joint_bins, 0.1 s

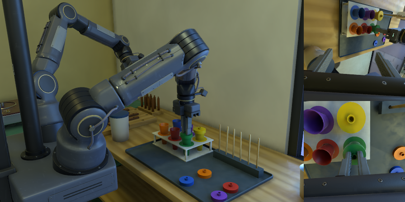R joints 7 60 35 83 -57 64 50, 532 -79 914, 0 0 -100, 0 -100 0, 12. L joints 17 34 2 80 19 73 -22, 517 231 1059, 1 -65 -76, 0 -76 65, 91. Torso joints 574. Base. Camera -244 -947 1380, 55 78 -28, 81 -58 -4

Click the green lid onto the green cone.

128 128 128 128 128 128 128 0 128 128 128 128 128 128 128 211 128 128 128 128
